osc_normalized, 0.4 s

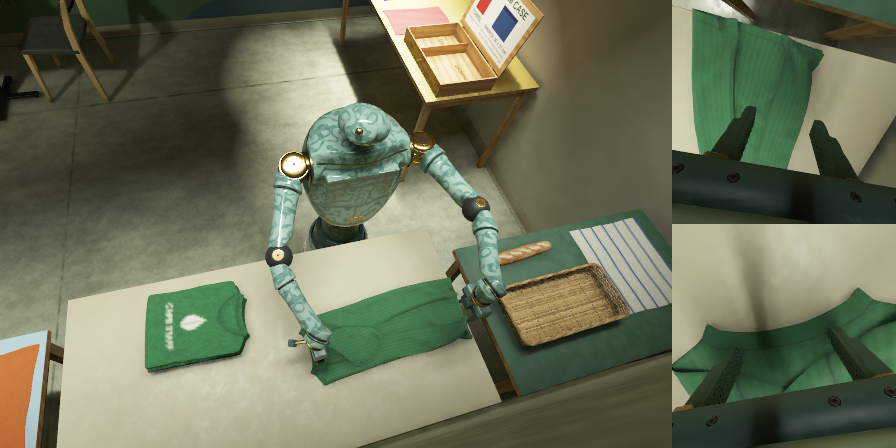R 601 -281 820, -1 -1 -100, -100 -7 1, 96. L 640 254 1011, 0 0 -100, 100 -1 0, 60. Base. Camera 911 -401 2293, -48 20 -86, 26 96 8

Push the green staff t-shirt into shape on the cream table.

[0.004, 0.003, -0.036, 0.000, 0.000, 0.000, -0.74, 0.000, 0.000, 0.000, 0.000, 0.000, 0.000, -0.08, 0.000, 0.000, 0.000]
